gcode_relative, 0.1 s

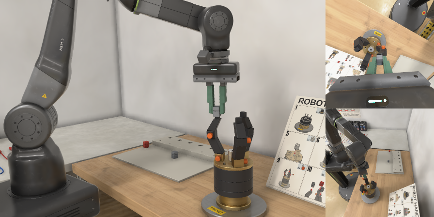R 390 -364 275, 2 1 -100, -34 94 0, 17. Base. Camera -393 -896 466, 72 67 -19, 67 -74 -4

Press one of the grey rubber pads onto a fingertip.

G91 G1 X0.1 Y0.0 Z-3.4 A0.0 B0.0 C0.0 S0.0
